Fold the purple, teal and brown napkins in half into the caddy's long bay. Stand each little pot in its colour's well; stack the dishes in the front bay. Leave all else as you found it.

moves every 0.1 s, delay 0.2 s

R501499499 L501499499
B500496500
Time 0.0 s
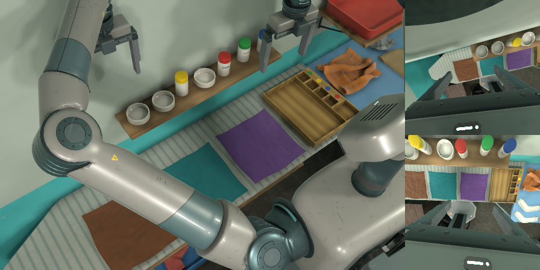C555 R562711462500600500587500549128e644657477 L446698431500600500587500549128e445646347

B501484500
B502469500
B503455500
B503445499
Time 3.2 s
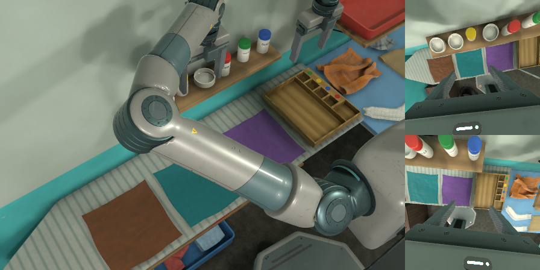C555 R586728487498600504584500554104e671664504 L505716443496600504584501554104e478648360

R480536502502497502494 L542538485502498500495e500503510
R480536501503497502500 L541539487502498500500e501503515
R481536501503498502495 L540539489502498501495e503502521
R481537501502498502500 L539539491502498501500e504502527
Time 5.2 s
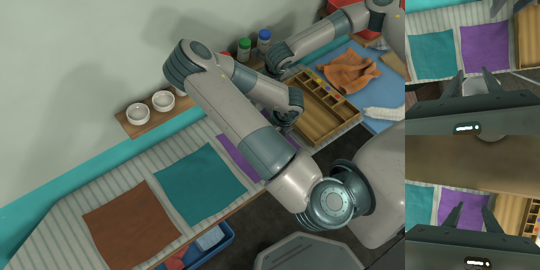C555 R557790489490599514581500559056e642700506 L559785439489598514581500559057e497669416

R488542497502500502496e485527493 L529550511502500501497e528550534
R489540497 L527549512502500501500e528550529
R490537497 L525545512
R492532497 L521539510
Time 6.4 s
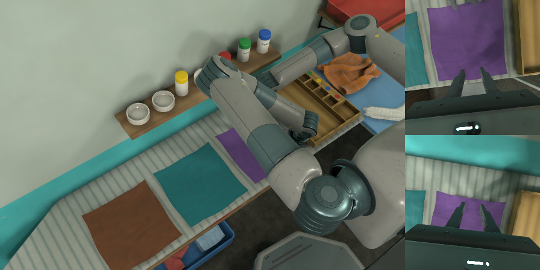C555 R549817487488598517581500559045e632719501 L577817447488598517581500559046e515703437

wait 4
R501498499 L501499498
hold
hold
L501499499
R501499499
hold
hold
hold
R500501498 L500501499
R500502498 L500502499
R500505498 L499504498500501500500
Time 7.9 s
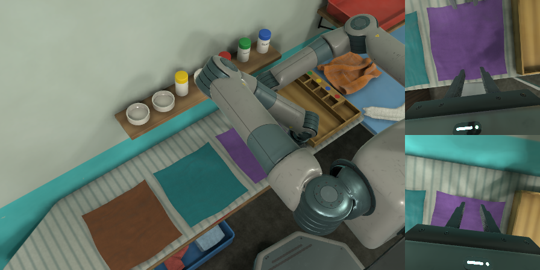C555 R549817487488598517581500559045e632718501 L577817447488598517581500559046e516703437

R499506499 L499505498
R499506499500501500500 L498506498
R499506499 L498507499500501500500
R499506499 L498507499e496509497
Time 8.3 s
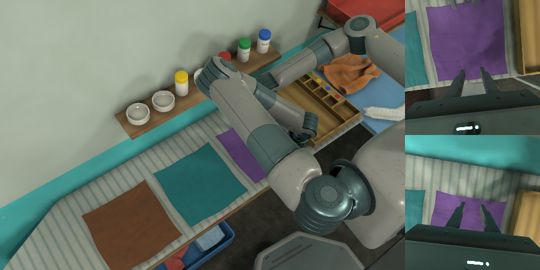C555 R549818487488598517581500559045e632720501 L577818447488598517581500558046e515704437

R499507498500501500500 L498507498e493513495
R499507498 L499506498500501500500e492515494
R500507498 L498506498e492517493
R500506498 L499506499
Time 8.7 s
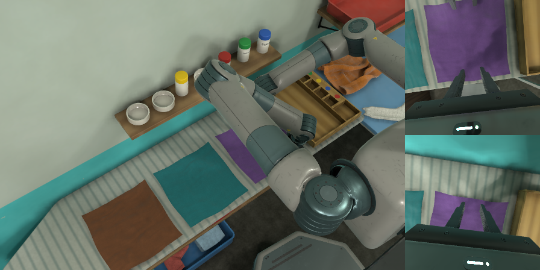C555 R549821487488598517582500558045e631721500 L576821447488598517582500558046e514707437

R500504499500501500500 L499505499501501500500
R500502499
hold
hold
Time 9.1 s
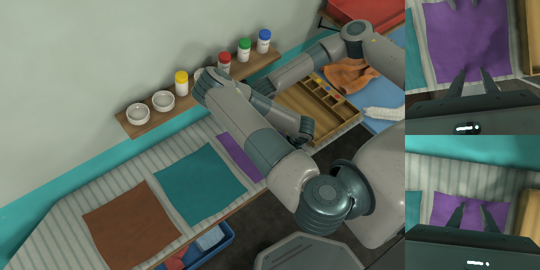C555 R548823486488598517582500557045e631723500 L575823446488598517582500557046e512711435

hold
R500500499 L500500499
R500501499 L500501499
R501503499 L500502499
R501503499 L501503499
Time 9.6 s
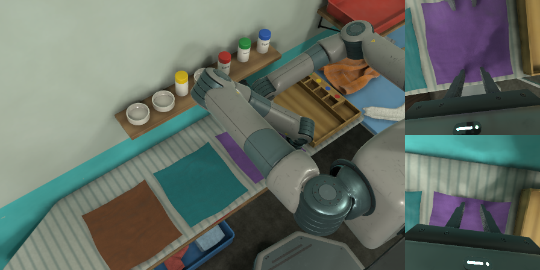C555 R548823486488598517582500557045e630723499 L575823446488598518583500556046e512712435

R501503499 L501503499
R501503499 L501503499
R500503499 L500503499
R500503499 L500503499
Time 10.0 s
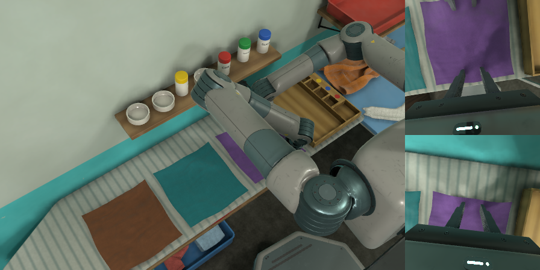C555 R548825486488598517582500557045e630724499 L575824446488598518583500556046e512712435

R500503499 L500503499
R501503499 L500503499
R501504499 L501503499
R501503499 L501504499
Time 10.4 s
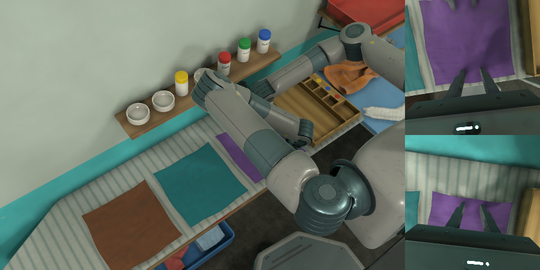C555 R548825486488598517582500557046e630725499 L575825446488598518583500556046e512713435

hold
hold
R501503499500500500495 L500503499500500500495
R501502499
L500502499
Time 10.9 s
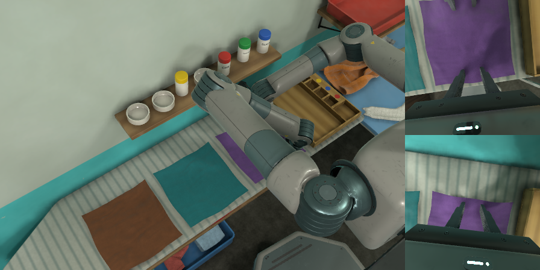C555 R548825486488598517582500557045e630725499 L575825446488598518583500556046e512714435

hold
R501502499500500500495 L500502499500500500494
hold
R501501500500500500494 L500502499500500500495
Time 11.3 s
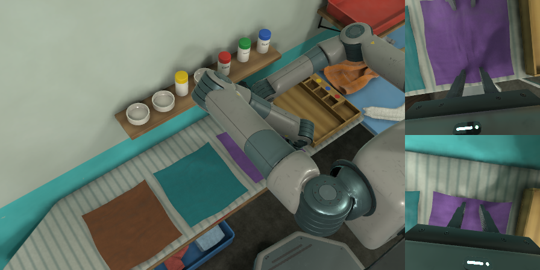C555 R548825486488598517582500557041e630725499 L575825446488598518583500556041e512714435

hold
R501502500500500500495 L501502499500500500494
hold
R501502499500500500495 L501502499500500500495
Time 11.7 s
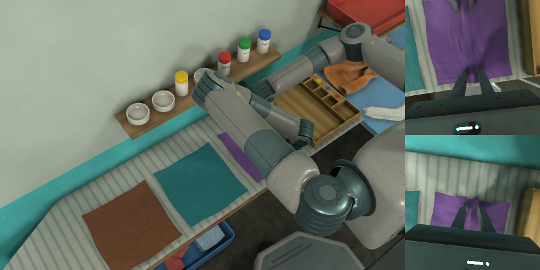C555 R548825486488598517582500557030e630725499 L575825446488598518583500556031e512714435

hold
R501502499500500500494 L500502499500500500494
hold
R501502499500500500495 L500502499500500500495
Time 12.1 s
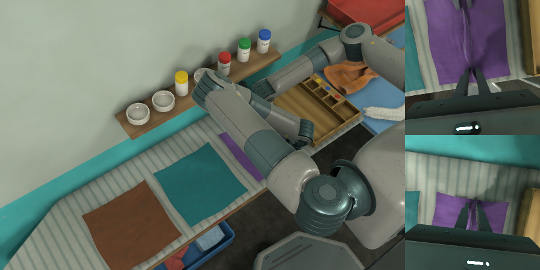C555 R548825486488598517582500557015e630725499 L575825446488598518583500556015e512714435

hold
R501502499500500500497 L500502499500500500497
hold
R501502499500500500497 L500502499500500500497
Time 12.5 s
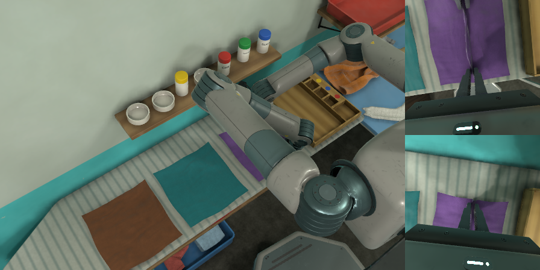C555 R548825486488598517582500557011e630725499 L575825446488598518583500556011e512714435

hold
L500502499
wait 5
R501501500 L500501499
R501499499 L500499499
R501494499 L500495499
R501489499 L500490499
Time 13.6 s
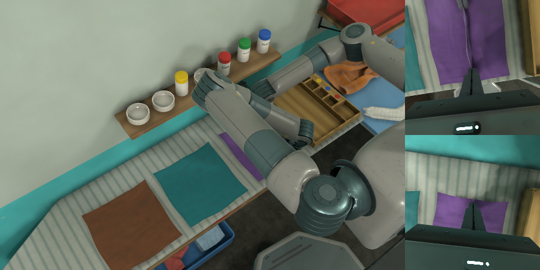C555 R548825486488598517582500557002e630725499 L575825446488598518583500556002e512714435

R501483499 L501483499
R501478498 L502478498499499500500
R501474499 L502473498
R501470499500500499500 L502470499
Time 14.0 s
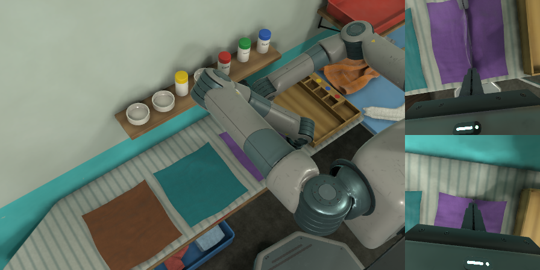C555 R548822486488598517582500557002e631724500 L575822446488598518583500556002e512712435

R502467499e501479504 L502468499
R502465498e501477504 L502466499
R502464498e502476504 L502465499
R503465498e504479504 L503465499
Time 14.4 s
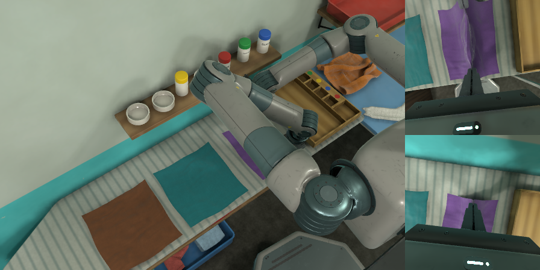C555 R549813486488598517582500557002e631718501 L576813446488598517582500557002e511705435

R505464500e505478504 L506464501
R508463502501499499500e508476505 L509464503500499499500
R512462505501499498500e509476505 L514463506501499499500
R516464508502499498500e512476506 L517464509502499498500
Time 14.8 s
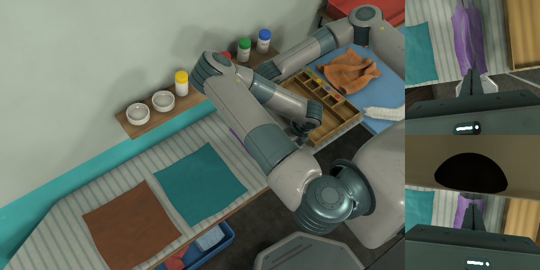C555 R549802486489598517582500557002e633711502 L577802446488598517582500557002e511695434

R519468511502500497500e514477506 L520468511502500497500e505483500
R521473513502500497500 L522473513502500497500e509481502
R522480514502500496500 L523481515502500497500e513487505
R523487515502500496500 L524487516502499497500
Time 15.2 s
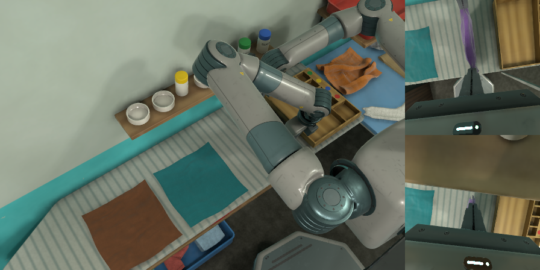C555 R554791489491598519582497558002e637702504 L582791449490598518582497558002e513687435

R524492517502500497500 L525492518503499497500
R525494519503500497500 L525494519503499496500
R526496521503499496500 L527496522503500496500
R527496523503499496500 L528496523503500496500
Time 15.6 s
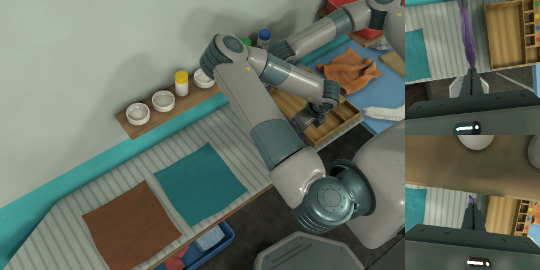C555 R562787494494598521581493558002e642698506 L589787455493598520581493558002e518683437

R528496524503499495500 L529497525503500496500
R529496525503500496500e522494505 L530497526504500496500
R530496526503500495500e520494504 L531497527504499495500
R530497527504500496500e522494504 L531497527504500495500
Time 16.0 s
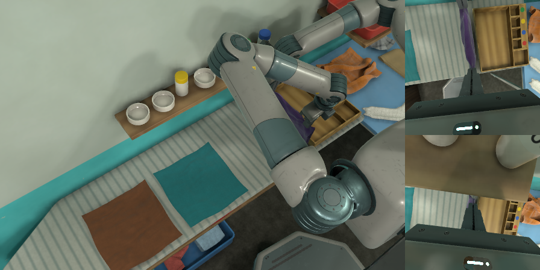C555 R570786502498597524580487558002e649696508 L598786462497597523581488558002e523685440

R529498526504500495500e519494503 L530498527504499495500
R529498525504500496500 L529498526503500496500
R527498525503500495500 L528499525503500496500e517507508
R527499525503500496500 L528500525503500496500e518507508
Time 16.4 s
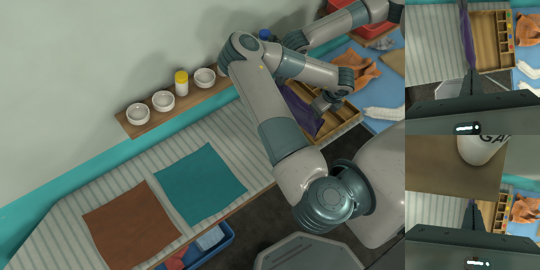C555 R580785510503596527580482558002e656694509 L608785471502596527579482558002e529687443

R527501524503500496500 L527502525504500496500
R527503524503500496500 L527503524504500495500
R526505524504500495500 L526505524504500495500
R526507524504500495500 L525506524504500495500
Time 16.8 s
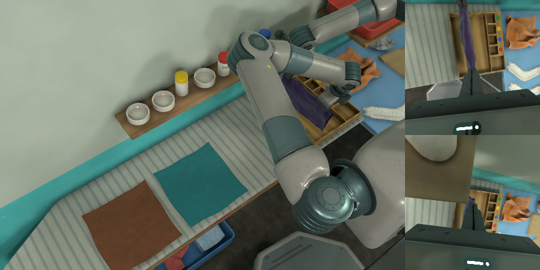C555 R589785519507595530579476557002e663693510 L617786480506595529579478558002e535689445

R525508523504500496500 L524508524504500496500
R524508522503500496500 L523508522503500496500
R521507520503500497500e512504501 L521507520503500497500
R518506517502500497500e507501500 L518507517503500497500
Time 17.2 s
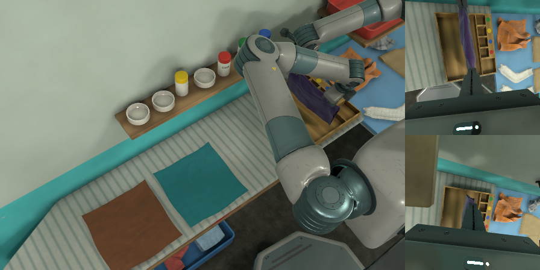C555 R597788526511594534577471556002e668694510 L625788488510594533577472557002e540694447

R515505514502500497500 L515505514503500497500
R511504511 L511505510
R508503507 L508502507502500498500
R505501504501500499500 L506502504
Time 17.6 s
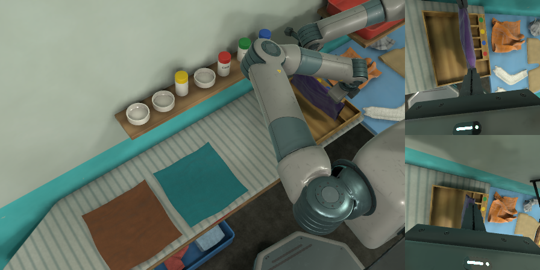C555 R603790532514592536576467556002e671694510 L631791494513593535576468556002e545699449

R503500502
hold
L500499500
hold
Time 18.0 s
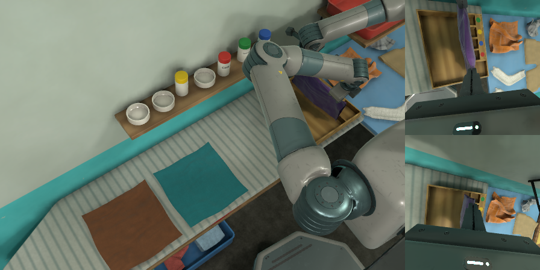C555 R605791534515592536576466555002e673695510 L633792495514592536576466556002e547700449

hold
hold
hold
hold
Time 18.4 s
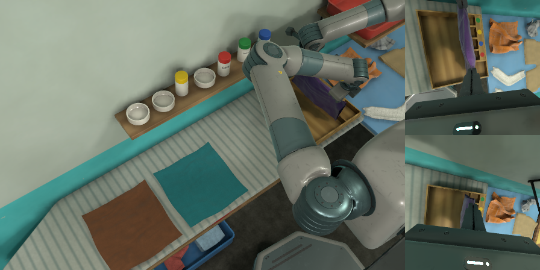C555 R605791534515592536576466555002e672695510 L633792496514592536576466556002e547701449

R499499498 L499498498
hold
hold
L499499498
hold
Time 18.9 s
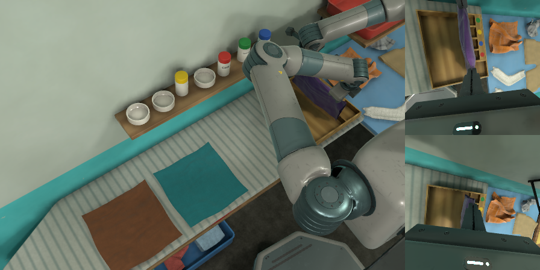C555 R605791534515592536576466555002e672695510 L633791495514592536576466556002e547700449

hold
R500500498 L500500498
R500502498 L500502498
R500506497 L500506497
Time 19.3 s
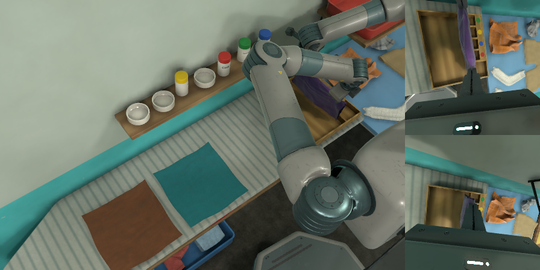C555 R605791534515592536576466555002e672695510 L633791495514592536576466556002e547700449

R500509497 L500509497
R500512497 L499512496
R499514497 L499513496
R497514495 L496514495500500499500
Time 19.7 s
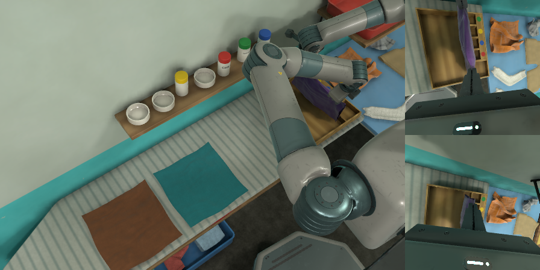C555 R605793534515592536576466555002e672696511 L633794495514592536576466556002e547702449

R494513494501500500500 L494513493
R492512492 L491512492501500499500
R489511491501500499500 L490511491
R489511491501500499500 L489511490501500498500
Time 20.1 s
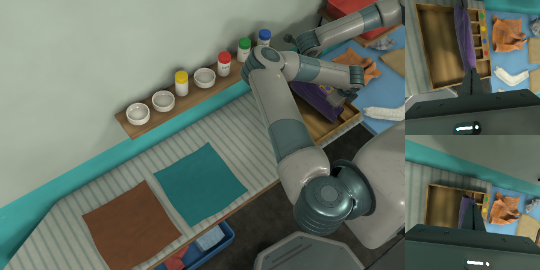C555 R604798533515592537576465555002e671699511 L632798494515592536576466556002e546705449

R489511490 L489511490
R489511491502500499500 L488511491501500498500
R489510491 L490511491
R489510491502500499500 L490511491501500499500
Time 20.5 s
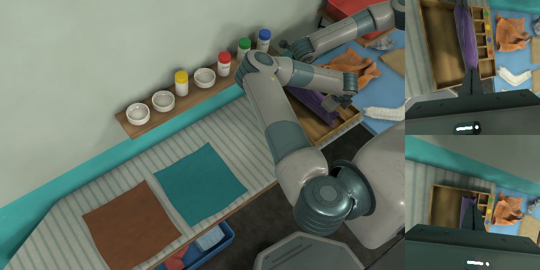C555 R600802530516591537576464555002e666702511 L629802491516591537575464555002e542708448

R490510491501500498500e481506498 L489511491501500499500
R490511491 L489511490501500499500
R489510491 L489511490501500499500
R489510491501500499500 L489510491501500499500
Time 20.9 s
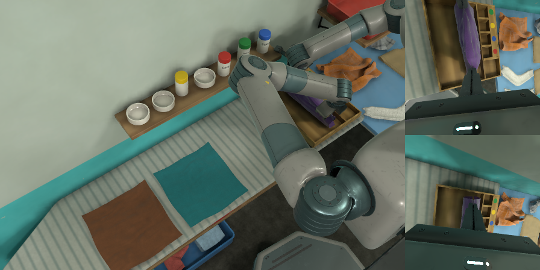C555 R597806528518591539575462554002e661705510 L626806489518591538575462555002e538711447

R489511490 L490510491501500499500e487508494
R490511491501500499500 L490511491501500499500e488508494
R489510491501500499500 L489511491501500499500e488507494
R489511491 L489512491501500499500
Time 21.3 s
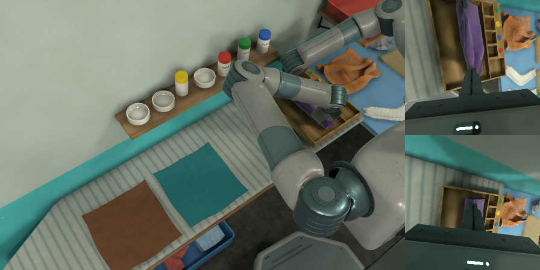C555 R594810525519590539575461554002e655707509 L622809486519590539574461554002e534715445

R489511491501499499500 L489511491
R489511491501500499500 L490511491501500499500
R490511491501500499500 L489511491501500499500
R490511491501500499500 L490511491
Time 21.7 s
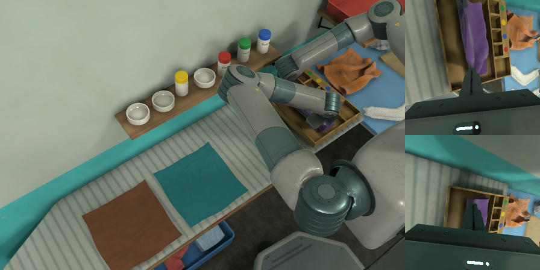C555 R590813523519590540574460554002e650709508 L619813484520590540574460554002e530717443

R490510491 L490511491501500499500
R491510492501500499500 L490510491
R491509492 L491509492501500499500
R493507494 L493506494
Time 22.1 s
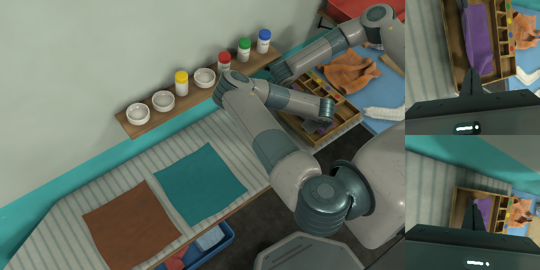C555 R587818520521589541574459553002e644714506 L615818481521589541574459554002e526722441

R496504496 L495505496
L498502497
R499500498
hold
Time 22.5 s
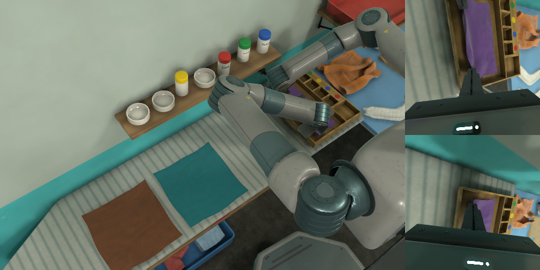C555 R585820519521589541573458553002e642715505 L613820480521589541573458553002e524723439

hold
R500499499500500500510 L500499499500500500506
R499499498500500500513 L499499499500500500514
hold
R498499498501500499506 L499499498500500500505
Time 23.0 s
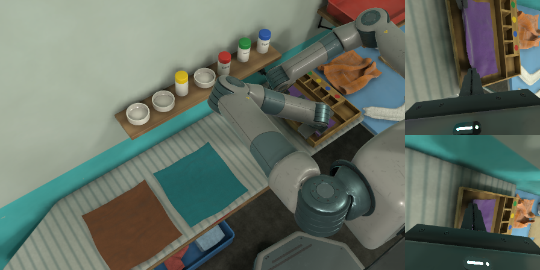C555 R585820519521589541574458553012e642716505 L613820480521589541573458554006e523724439

L499499498
hold
R499499499500500500500
hold
